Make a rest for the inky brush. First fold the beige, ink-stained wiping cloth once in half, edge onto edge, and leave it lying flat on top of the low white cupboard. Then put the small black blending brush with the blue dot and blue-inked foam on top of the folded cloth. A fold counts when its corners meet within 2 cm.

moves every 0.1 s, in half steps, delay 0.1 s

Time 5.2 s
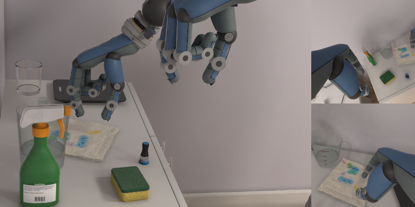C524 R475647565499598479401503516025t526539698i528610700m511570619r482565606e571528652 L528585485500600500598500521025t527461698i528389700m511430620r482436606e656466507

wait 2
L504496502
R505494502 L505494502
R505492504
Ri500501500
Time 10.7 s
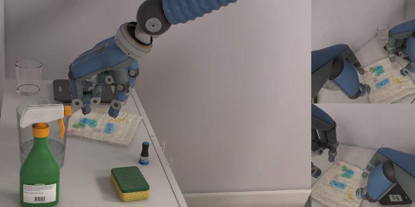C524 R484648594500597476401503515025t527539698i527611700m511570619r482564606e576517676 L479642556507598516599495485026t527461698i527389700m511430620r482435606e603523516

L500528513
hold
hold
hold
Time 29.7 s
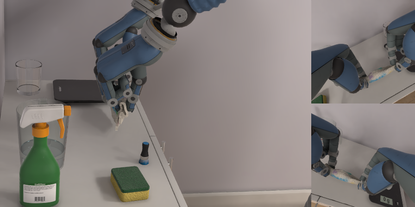C524 R493642601519596481402517489000t528561699i531590700m511572601r482569590e580512684 L497642565514596523598483512000t526444699i532417700m511428601r481431590e611510537

R552520506502498481500 L551520508502502481500e483524484
R523522502 L523522504
R495528498 L493528497
R469532495500500500500 L468532492500500500500
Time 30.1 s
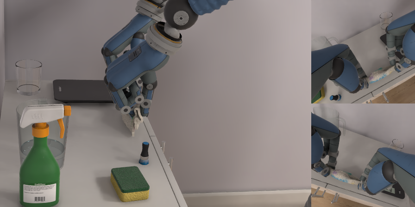C524 R499645601526595482404524488000t528561699i531590700m511572601r482569590e580515687 L503645566521595523596476512000t525445699i531419700m511428601r481431590e610510536

R457532493500500504500 L457534493500500504500t504474492i504520492r500500499
R454530494499500511500 L454530494499500511500t503478494i503516494
R454524494497500516500e478534470 L454524494499500517500t503476493i503519493
R452518494497500521500e483524466 L454518494499500522500t503474492i503523491
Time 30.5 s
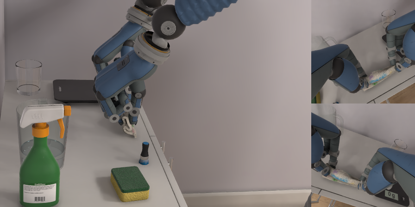C524 R491651601524595482403522488000t528561699i531590700m511572601r482569590e576521684 L495651565520595523597477511000t525444699i532417700m511428601r481431589e606518535

R452514494496500523500e484520462 L453514492498500523500t504472491i504525490
R457512493497500521500e486516458 L457512493497500521500t504469490i504527489
R466508493499500517500e488514459 L464508492498500519500i503527489
R479502497500502513500e490512469 L477502496
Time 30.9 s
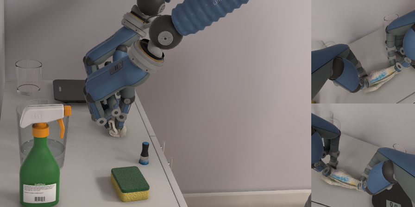C524 R481655600513597480401511487000t528562699i531591700m511572601r482569590e574522677 L486655564508597522599489511000t528443699i536417701m511428601r481431589e603524535

R493498497e491514481
Re492516490 Lt504473491i504525490
Lt503479493i503519493m500499499
L503498499499498502500t503484495i502514495
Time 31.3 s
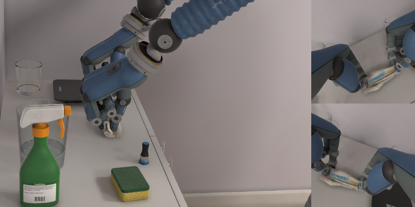C524 R480655599510598480401507488000t528562699i531591700m511572601r482569590e575521675 L484655564505597522599492511000t524443699i530417700m511428601r481431589e603524535

hold
hold
Lm500501501
R503496497t501522492i503479492m500500501r500499501 Lt503487496i502512496m500501502r501501502
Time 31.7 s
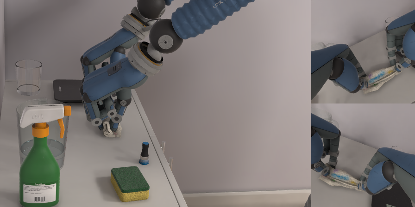C524 R480655599509598480401507488000t528562699i531591700m511572601r482569590e575521675 L484655564504598521599493512000t524443699i530416700m511428600r481431589e603524536

Rt500506496i500493496m500500503r500497507 L503494497t503497498i500498499m500502508r501502507
R503494499t499488499i498511500m500499510r499500510 Lt502509499i499490499m500503513r501506511
Rt498481500i497516500m500498511r500497513 Lt502513499i497478500m500500510r500502510
Rt499480500i497517500m500499508r500498511 Lt502515500i497477500m500498508r500501509
Ri498510500r500498506 Lt500509500i498484500m499498505r500500507
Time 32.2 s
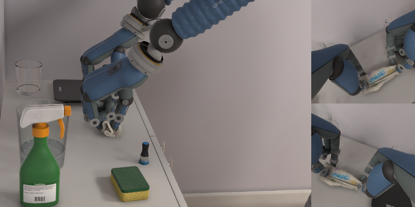C524 R480655600509598480401507488006t527553697i529599700m511571610r481567600e575521675 L484655564504598521599493512005t526450698i530407700m511430612r482436600e603524536

R503484497t500496500i499503500m500500504r500499503 L503482499t500503500i499495499
R502464496t500501500i500499500 L501462498t500499500i500501500m500500503
R501434498m500500504 L500430496m500501502
R502406501m500500504 L500402491
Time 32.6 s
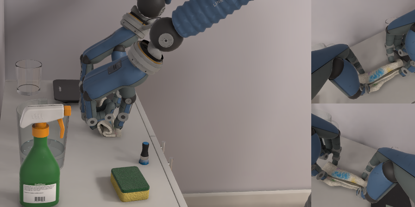C524 R479652599509598480401507488022t526541698i528608700m511570616r481564607e576519676 L484652564504598522599493512022t526458698i528392700m511428617r482436606e605521536

R511394518i500499500 L517398473496502500500m500501502
R532400545e528474572 L542414447489506499500
R551420572 L569446422482510501500
R566438592 L584474409480510500500
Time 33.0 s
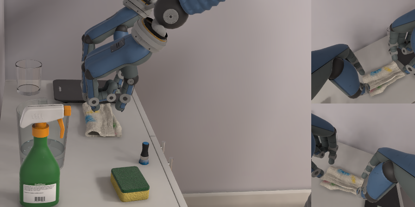C524 R480638602509598480401507488020t526542698i528608700m511570619r481564607e580512682 L485638560504598519599494511020t527457698i528393700m511430619r482436606e609512535

R571452599 L587494401480510500500
R570458596e549486604 L587504401483508499500
R565464589e544496597 L579510409486508498500
R557470577 L570512420488506497500
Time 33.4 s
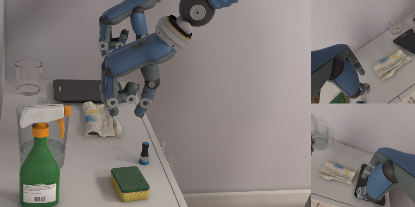C524 R493627620508598479401505488020t526542698i528607700m511570619r481564607e594502702 L501635542502600507600497506020t527457698i528393700m511430620r482436606e618497529

R546476563 L556512435490504498500
R537482548 L546510448493504497500
R525488531 L532506464495502498500
R516492518
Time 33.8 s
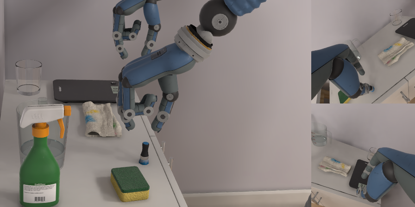C524 R499624630508598479401506488020t526542698i528607700m511570619r481564607e600500710 L509637532502600502600498504020t527457698i528393700m511430620r482436606e620494525

hold
hold
L503498499
hold
